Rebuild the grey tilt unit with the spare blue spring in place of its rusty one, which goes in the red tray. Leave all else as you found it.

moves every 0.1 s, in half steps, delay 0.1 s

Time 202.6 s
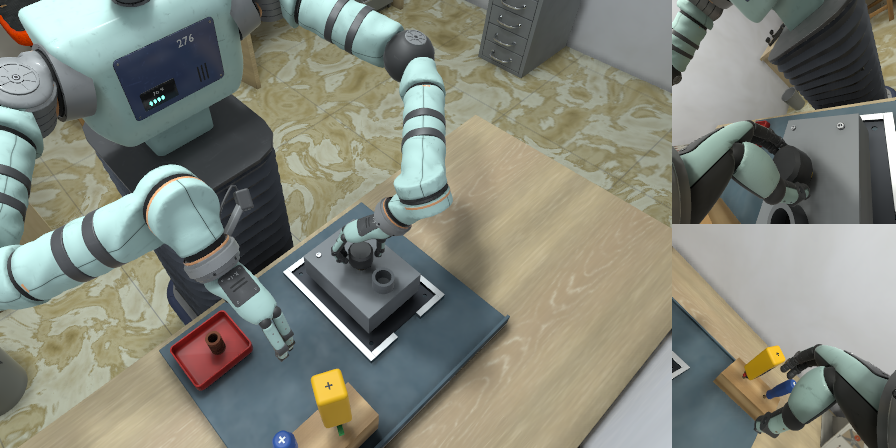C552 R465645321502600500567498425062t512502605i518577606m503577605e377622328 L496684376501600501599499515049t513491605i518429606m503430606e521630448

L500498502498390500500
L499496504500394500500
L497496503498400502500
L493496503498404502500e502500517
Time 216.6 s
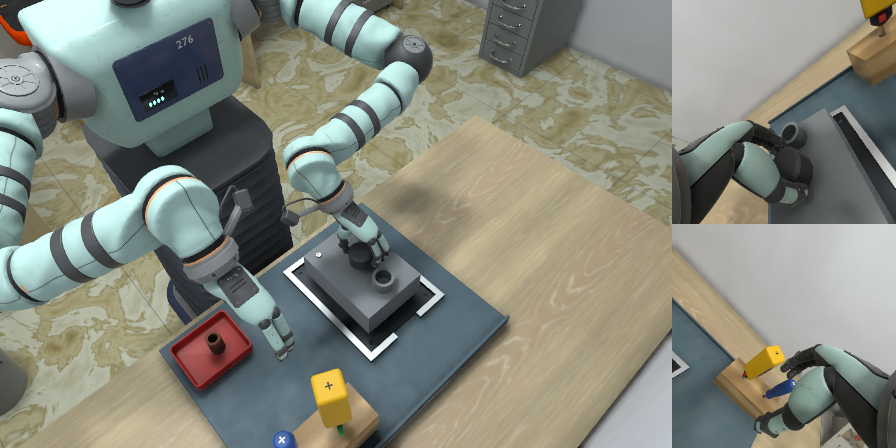C552 R465645321502600500567498425062t512502605i518577606m503577605e377622327 L496685376499600499408500540043t512489605i518432606m504434606e520634447

Li500505500
Lt500495499i500503499m500501499
Lt501488499i499506499m500503499
L497498503500520500500t501482497i499509498m500505498
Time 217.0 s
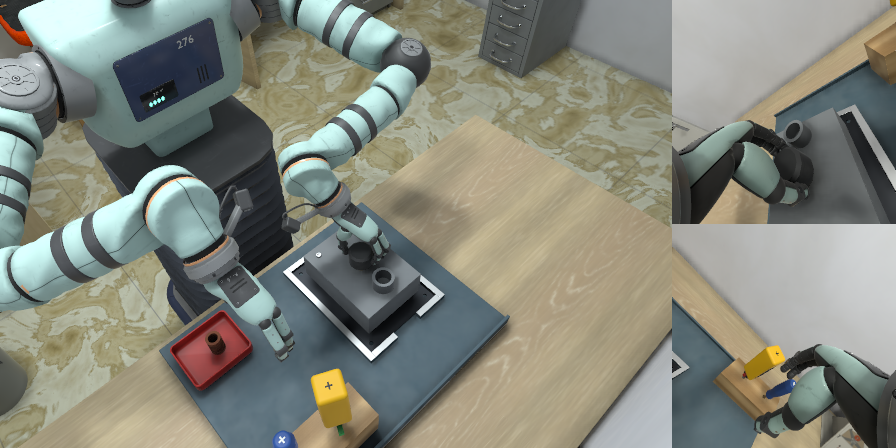C552 R465645321502600500567498425062t512502605i518577606m503577605e377622327 L496685376499600500406499534041t513489605i518435605m504436605e518633444

L500498502500564500500e522506550
L501498504500596500500t500484497i500512498m500507498
L501498504500608500500t500484497
L500498502500610500500
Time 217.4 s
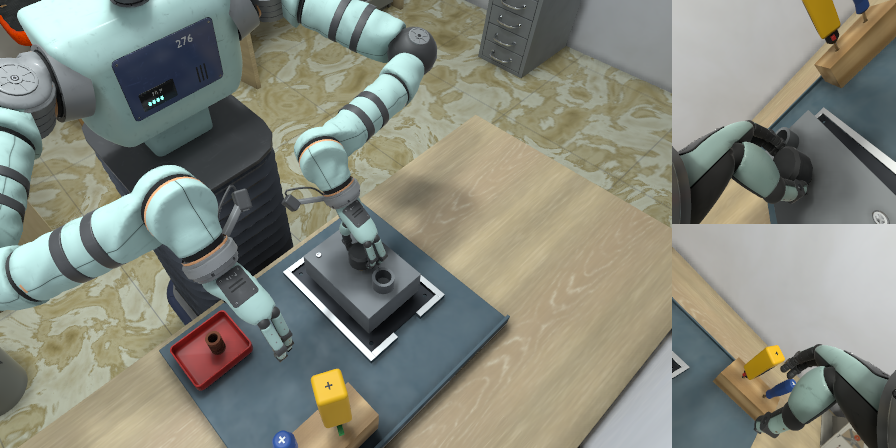C552 R465645321503600500567498425062t512502605i518577606m503577605e377622328 L496685376499600501435499576038t514486604i518436605m503437605e522634453

L499498504500610500500m500507499
L499498504500610502500
L502498502500606502500
L503498503500602502500
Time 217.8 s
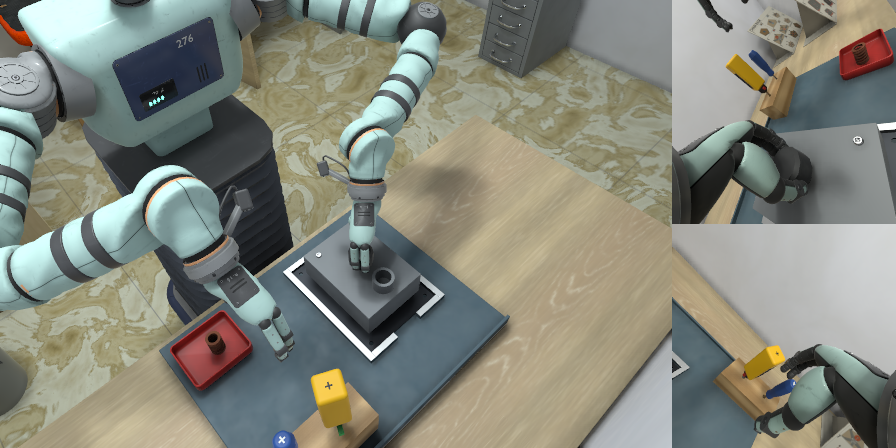C552 R465645321502600500567498425062t512502605i518577606m503577605e377622328 L496685376500600502514498599037t513486604i518436605m503436605e527628465

L504498501500604502500
L502498500500608502500
L500498502500610502500
L500498502500610502500t497485497
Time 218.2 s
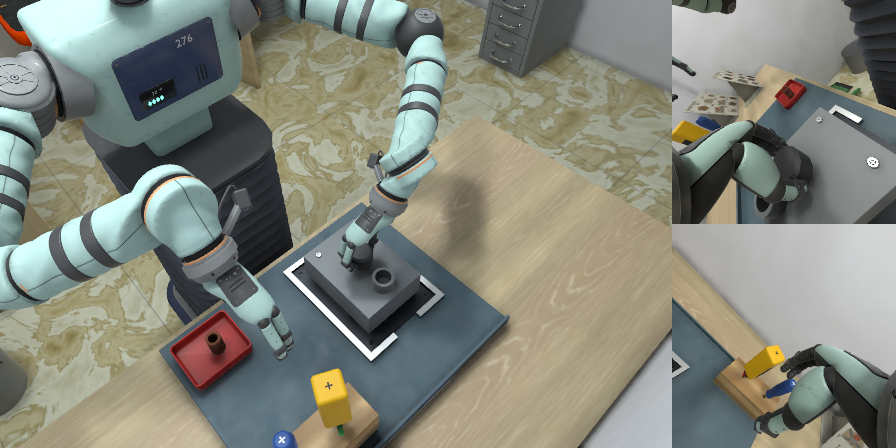C552 R465645321503600500567498425062t512502605i518577606m503577605e377622328 L496685376501600501581499559037t514486604i518436605m503437605e526629460

L500498502500610502500
L500496502500610500500
L500496500500610498500
L498496500502602498500t500491499i499507499m501505499
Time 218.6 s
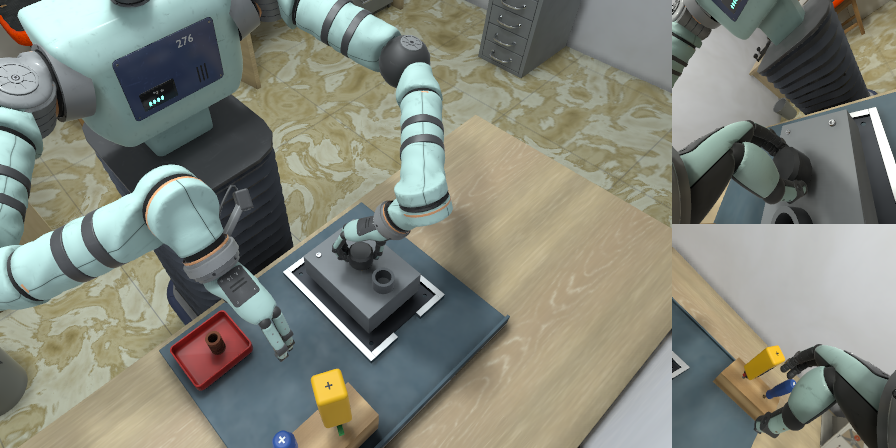C552 R465645321502600500567498425062t512502605i518577606m503577605e377622328 L496685376500600500598500479038t512486604i518436605m503436605e518631442

L498496500502586498500t500498500i500501500m500501500
L498496500500546500500t500501500i500499500m500499500
L500496502500474500500t500501500i500499500m500498500
L499498504500416498500t499502500i500498500m500498500e544506553
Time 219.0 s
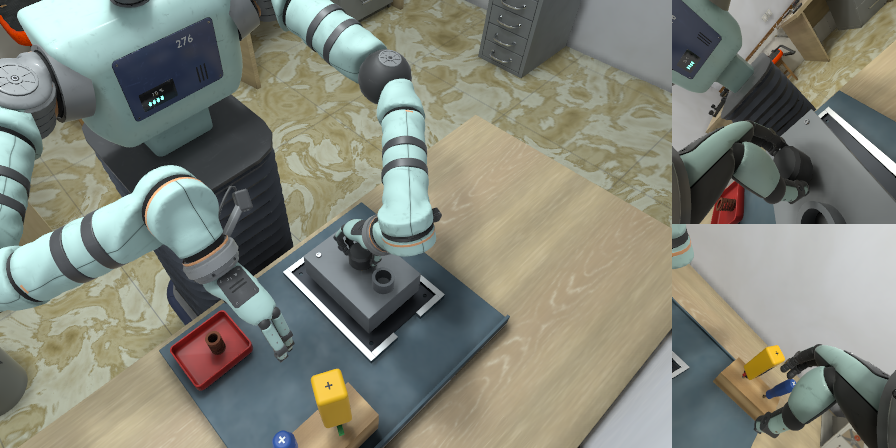C552 R465645321503600500567498425062t512502605i518577606m503577605e377622328 L496685376500600500579500438041t514488605i519434605m503435606e508629429

L499498504500394498500t499502500i500498500m500497500
L501496504500390500500t500504500i499496500m500495500
L500496502498390502500
L500496502498392502500t500502500i499498500e539498586
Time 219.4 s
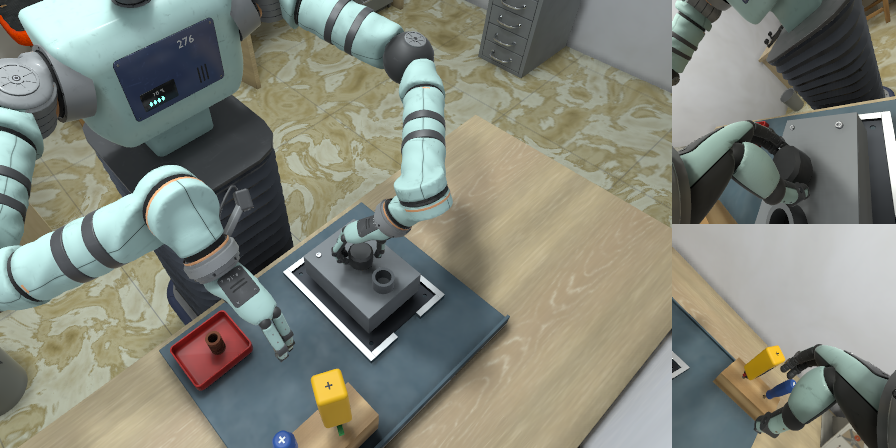C552 R465645321502600500567498425062t512502605i518577606m503577605e377622327 L496685376501600501599499513047t513490605i518430605m503431606e519630445

L500496502500392502500
L500498502500392500500
L497498503498396500500
L495496503498402502500
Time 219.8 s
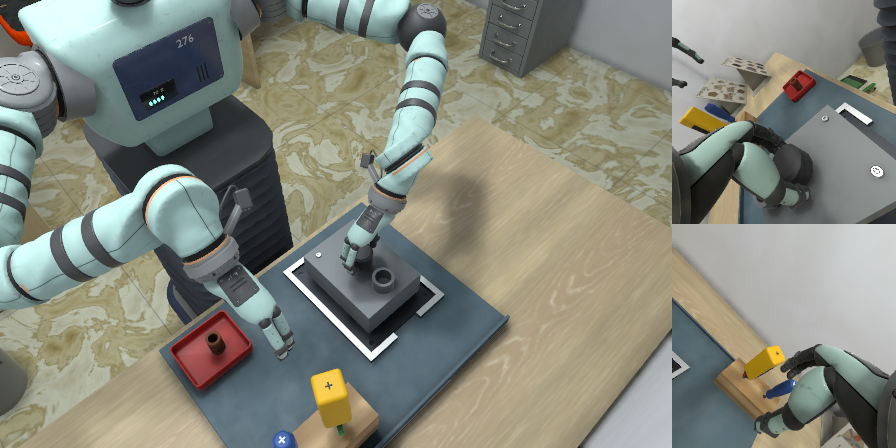C552 R465645321502600500567498425062t512502605i518577606m503577605e377622328 L497685376501600502557498582050t513492605i518429605m503429606e527627461

L495498503500404502500e499518512
L498496502500402500500
L500496500498396500500
L500496498498392498500
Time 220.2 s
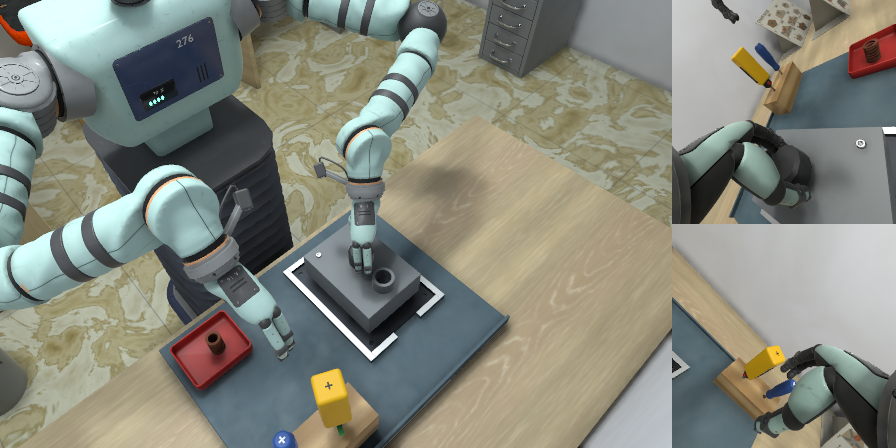C552 R465645321502600500567498425062t512502605i518577606m503577605e377622328 L496685376499600502486498599050t513492605i518429605m503429606e527627465

L500496498498390498500
L498496500500392498500t500497500i500502500m500503500
L498496502501408496500t500495500i500505500m500505500
L500496502501426496500t500495500m500505500
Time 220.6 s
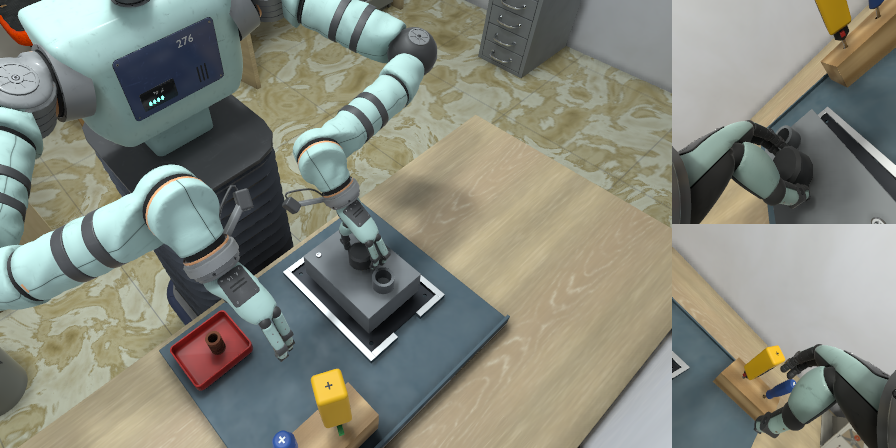C552 R465645321502600500567498425062t512502605i518577606m503577605e377622328 L496685376498600499418499558048t513491605i518430605m503431606e522633452

L500496502500456498500t500495500i500505500m500506500
L500498502502484498500t500501500i500505500
Lt500498500i500502500m500501500
Lt501491499i500505499m500502499
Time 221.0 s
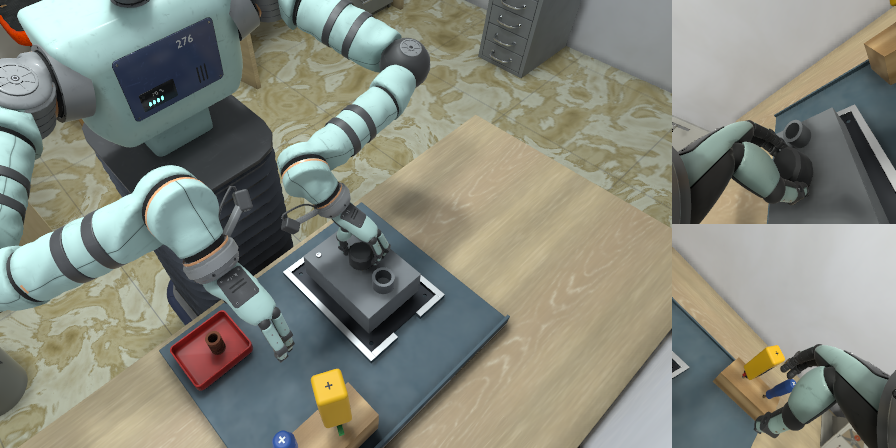C552 R465645321502600500567498425062t512502605i518577606m503577605e377622328 L496685376500600500406500533041t513489605i518435606m503436606e518633444

L499498504500506500500t501482497i500509498m500504498
L499498504500542500500t502474493i499516496m500508497
L500498502500582500500t502470491i499519495m500509497
L499498504500602500500t502469490i499521495m501511497
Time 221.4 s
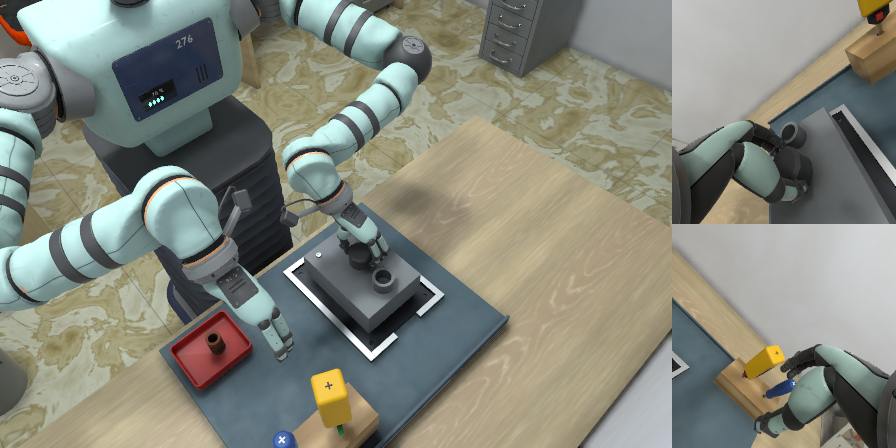C552 R465645321503600500567498425062t512502605i518577606m503577605e377622328 L496685376499600500415499553037t514485604i518435605m503437605e519634447

L501498504500608500500i499521495e533480575
L502498502500610502500m501512497
L502498502500610502500i499522495
L501498504500606502500
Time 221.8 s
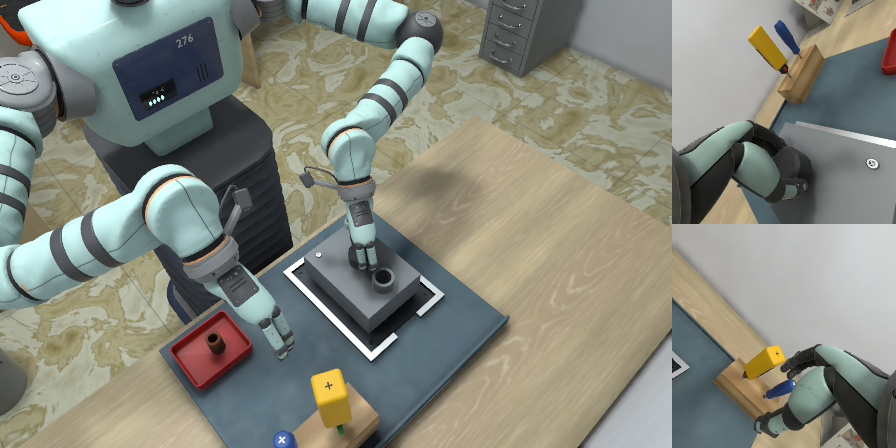C552 R465645321502600500567498425062t512502605i518577606m503577605e377622328 L496685376500600502482498598036t514484604i518435605m503437605e526631462

L502498502500602500500
L502498500498592500500
L502498500498578502500
L502496500500572502500t499470490
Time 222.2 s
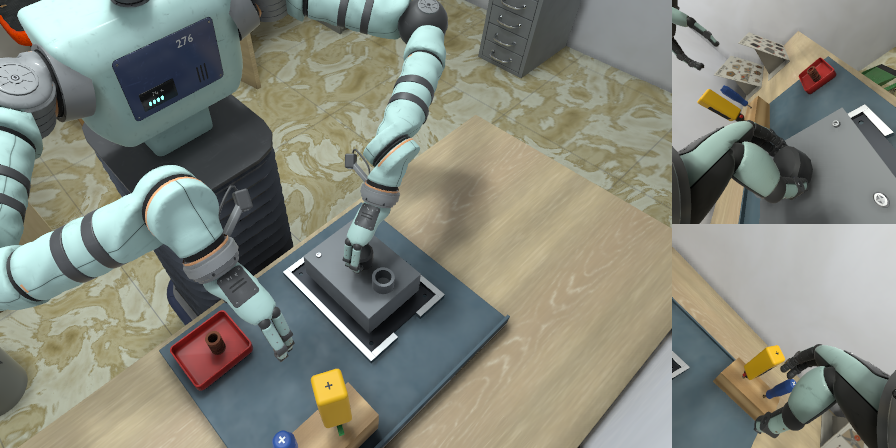C552 R465645321503600500567498425062t512502605i518577606m503577605e377622328 L496685376501600501552499585036t516484604i518435605m503437605e528626464

L500496500500572502500
L500496500500574500500t497471490
L500496502500574500500
L500496502500572500500
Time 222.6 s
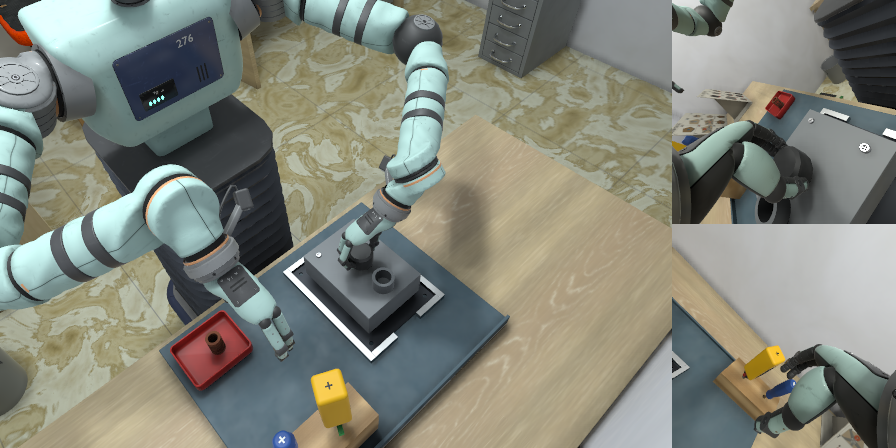C552 R465645321502600500567498425062t512502605i518577606m503577605e377622328 L496685376500600500589500545036t516484604i518435605m503437605e525630457

L500496500500572500500
L500496502500572500500
L498496502500574498500
L498496502500574498500t496471491
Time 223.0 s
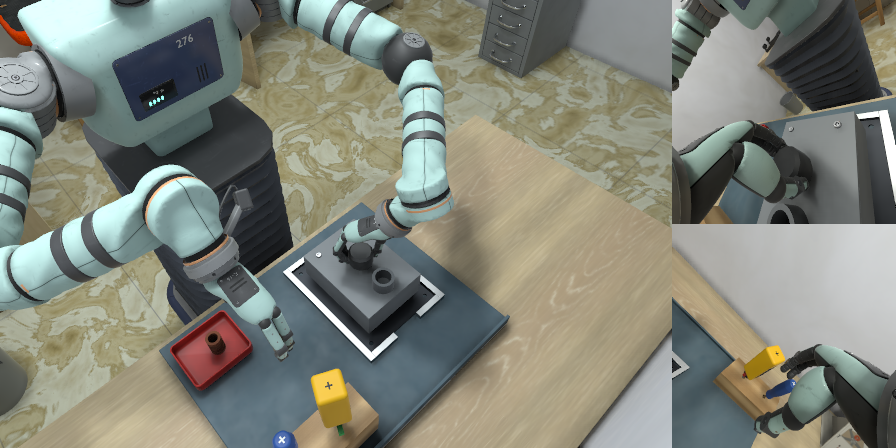C552 R465645321502600500567498425062t512502605i518577606m503577605e377622328 L496685376500600500600500492035t516484604i518435605m502437605e519631444

L498496502500572500500
L498496502500574498500t494471491m502511497
L500496502500572498500
L500496502500548500500t492472491i500521495
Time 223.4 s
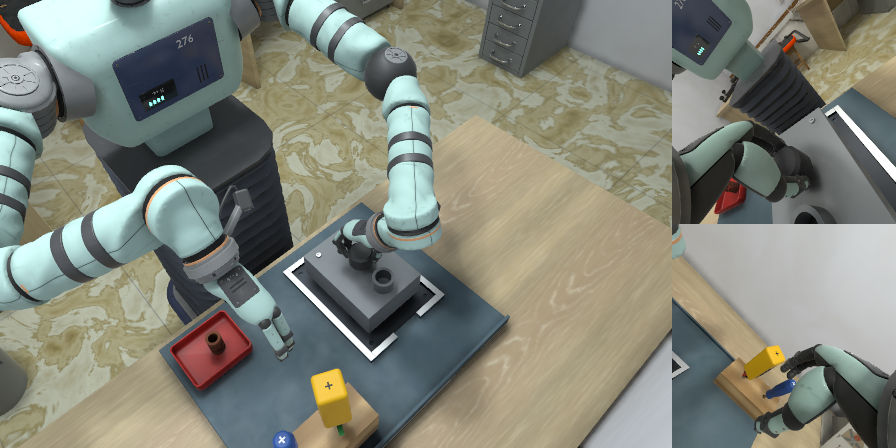C552 R465645321502600500567498425062t512502605i518577606m503577605e377622328 L496685376500600500581500441035t518484604i517435605m502438605e510629432

L500496502500520500500t490473491
L499498504500494500500
hold
Lt488473491i500520495
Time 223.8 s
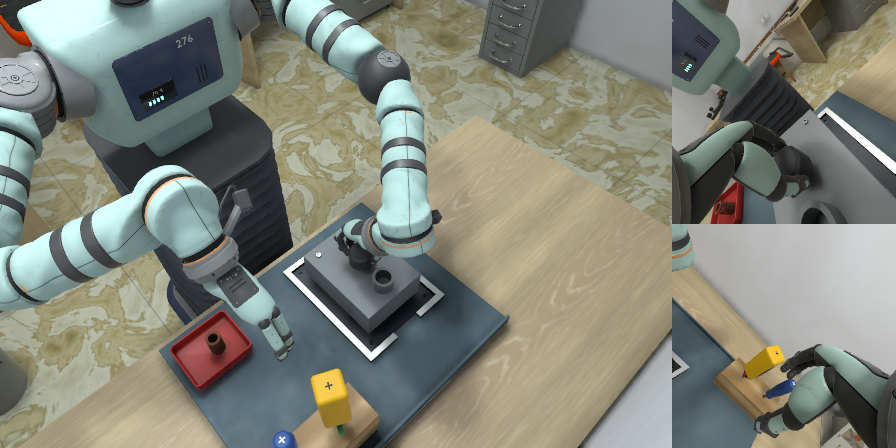C552 R465645321502600500567498425062t512502605i518577606m503577605e377622328 L496685376500600500576500435035t518484604i518436605m502437605e508629429

hold
hold
L500496502500494500500t494482495i500513497m501507498
L500496502500486500500t498496500i500503500m500502500
Lt501501500i499499500m500499500
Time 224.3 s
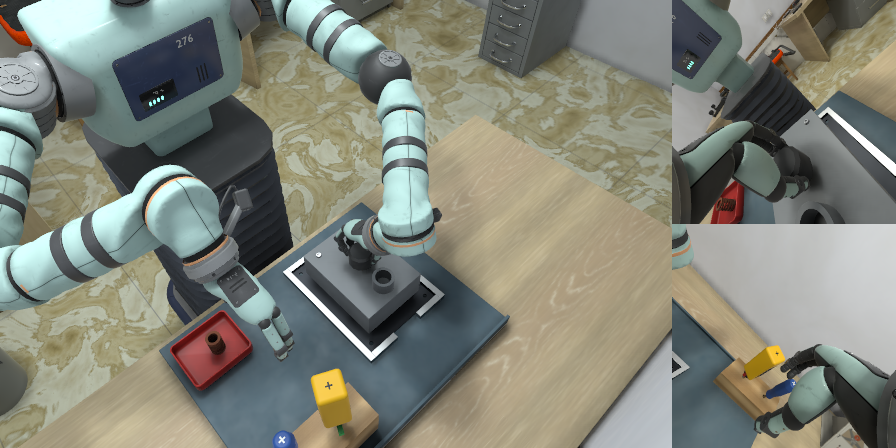C552 R465645321502600500567498425062t512502605i518577606m503577605e377622328 L496685376500600500578500437035t517484604i519436605m503437605e508629429

L498494502500498500500t501501500i499499500m500499500
L498480502t501501500i499498500m500499500
L498462502500498500500t500502500i500498500m500498500
L497452503t499507500i500494500m500494500
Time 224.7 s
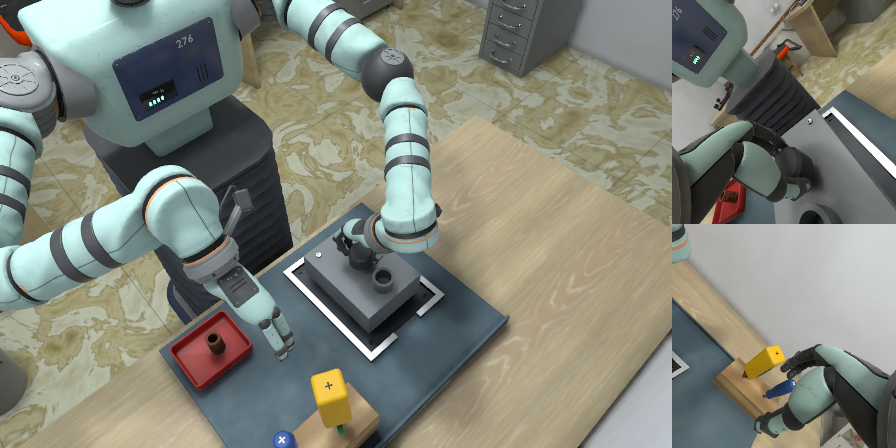C552 R465645321502600500567498425062t512502605i518577606m503577605e377622328 L496684376500600500580500440041t518487605i518433606m502435606e509628430

L497452505500492500500t497511499i500490499m501489499
L497468503500458500500t496508500i500493500m501492500
L500488502500424500500i500498500
L501498504500408500500
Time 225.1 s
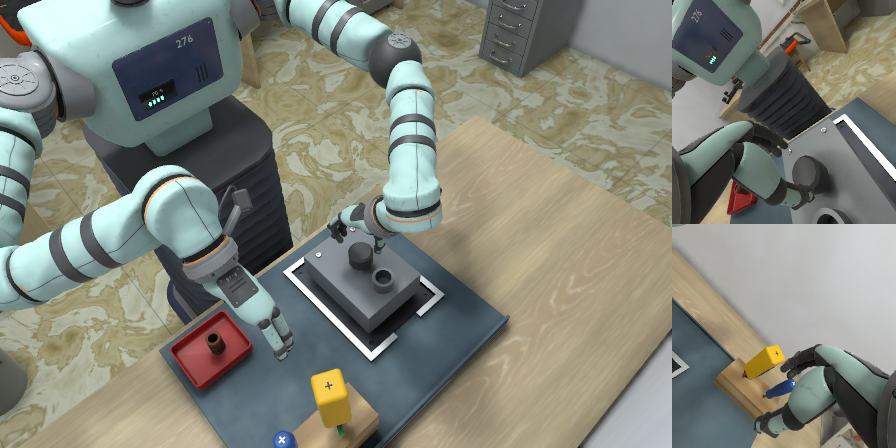C552 R465645321503600500567498425062t512502605i518577606m503577605e377622328 L496675376500600500588500453058t515496604i518424605m503426605e513624434

L501500504500406500500t499500500
L501498504500406500500e539504576
L500498502498404502500t499499500
L500498502498404502500
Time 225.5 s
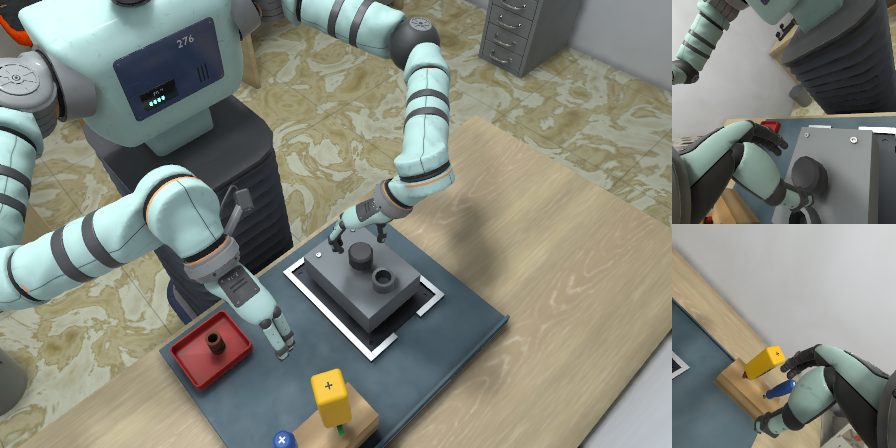C552 R465645321502600500567498425062t512502605i518577606m503577605e377622328 L496675376501600501598499522059t514496605i518425606m503425606e523625450

L500498502498406500500
L500500502500406500500
L501494504498412502500
L511482517498440502500
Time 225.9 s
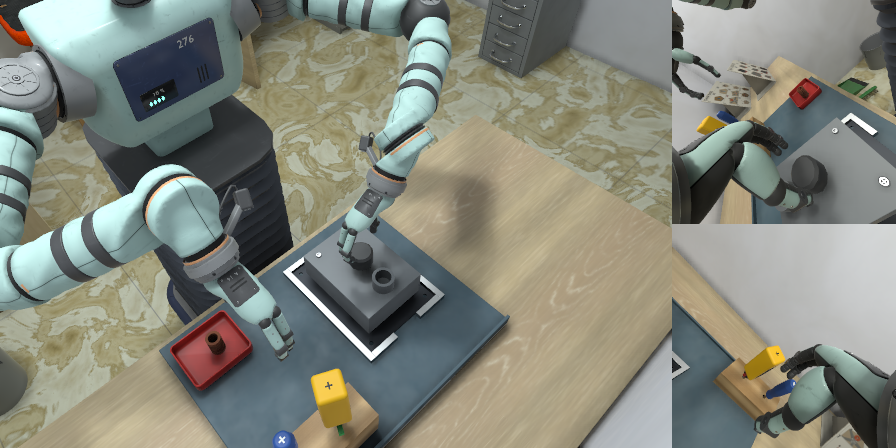C552 R465645321502600500567498425062t512502605i518577606m503577605e377622327 L496675376501600501558498581058t513496605i518425606m503425606e528621463

L526472532500468502500
L541462548500476500500
L549454558500474500500
L547454555500476500500
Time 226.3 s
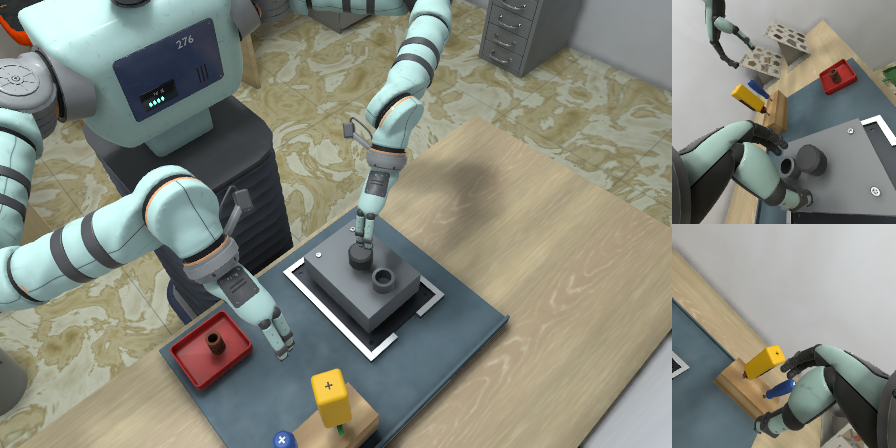C552 R465645321502600500567498425062t512502605i518577606m503577605e377622327 L502670382500600500527500596058t513496605i518425606m503425606e530614474

L541460548500480500500
L529470535502484500500
L518480522502490500500
L510486512500494500500
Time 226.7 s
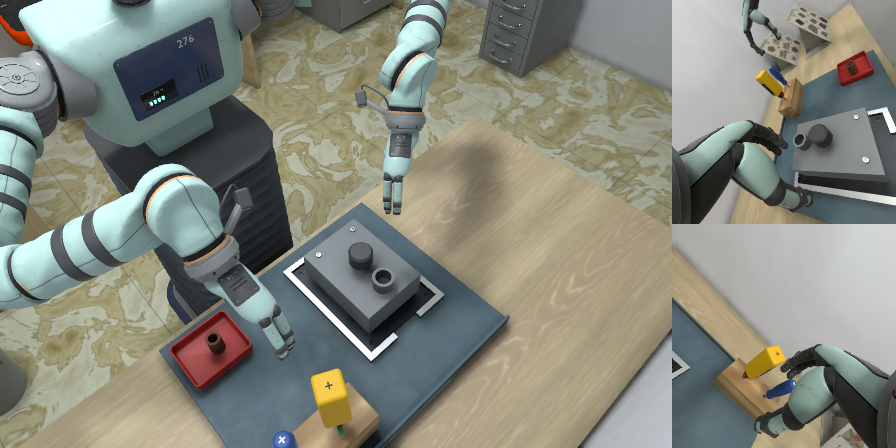C552 R465645321502600500567498425062t512502605i518577606m503577605e377622327 L511661393500600500511500599058t513496605i518425606m503425606e530607486

L505492507
L501496504
hold
L498496502
